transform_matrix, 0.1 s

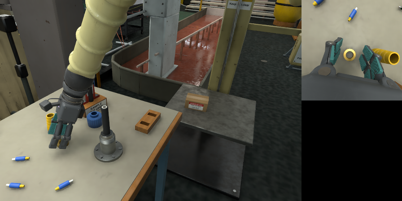R 918 -124 37, 15 41 -90, 95 -32 1, 60. Camera 346 19 513, 60 -60 -53, -69 -72 4
matrix: 0.286 0.947 0.149 0.918 0.854 -0.322 0.408 -0.124 0.434 0.011 -0.901 0.037; gripper: 0.060

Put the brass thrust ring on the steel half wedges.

matrix: 0.285 0.946 0.151 0.917 0.854 -0.323 0.408 -0.123 0.435 0.013 -0.900 0.029
